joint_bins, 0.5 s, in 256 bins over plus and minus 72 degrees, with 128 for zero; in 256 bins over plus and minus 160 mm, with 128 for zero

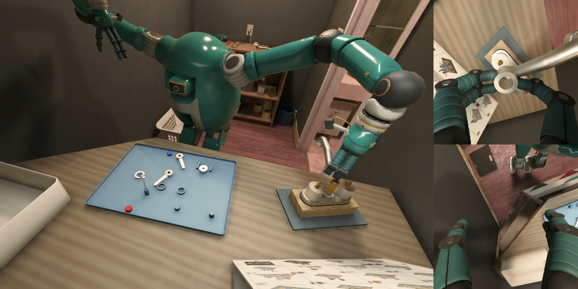R joints 114 89 -46 126 133 -111 -14, 291 -241 310, 0 1 -100, 0 100 1, 126, tips 0 -75 146, 12 74 147, -12 74 147. L joints 68 124 -70 75 -56 87 145, 283 678 180, 1 -9 -100, -100 10 -2, 27, tips 0 24 129, 12 -21 131, -12 -20 130. Torso joints 446. Base. Camera 783 594 545, -67 -39 -63, -55 83 7

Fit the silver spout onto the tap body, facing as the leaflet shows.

128 128 128 128 128 128 128 255 128 128 128 128 128 128 128 128 128 124 128 119 123 135 121 132 24 128 128 128 128 128 128 128 128 128 128 128 128 128
